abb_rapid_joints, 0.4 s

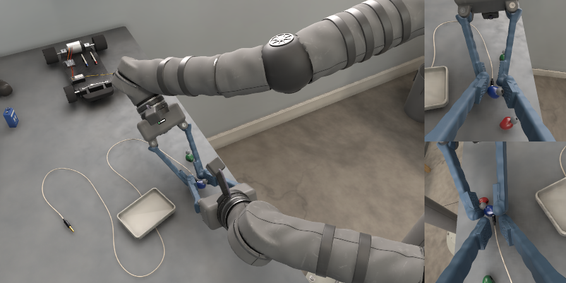R joints 77 5 108 50 41 156 153, 549 -361 27, -14 76 -63, 97 -2 -24, 13. L joints 62 -14 -76 40 126 -53 123, 547 -334 44, -9 -86 -50, -99 10 0, 21. Camera 801 93 711, -37 -56 -74, -85 53 2
T_ROB_R: MoveAbsJ [77.1,5.5,108.5,50.2,40.7,156.5,153.5], vmax, fine, tool0;
T_ROB_R: g_MoveTo 12.6;
T_ROB_L: MoveAbsJ [61.6,-13.8,-76.1,39.8,126.4,-53.2,123.1], vmax, fine, tool0;
T_ROB_L: g_MoveTo 20.5;

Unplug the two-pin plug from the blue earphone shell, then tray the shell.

T_ROB_R: g_MoveTo 1.1;
T_ROB_L: g_MoveTo 11.2;
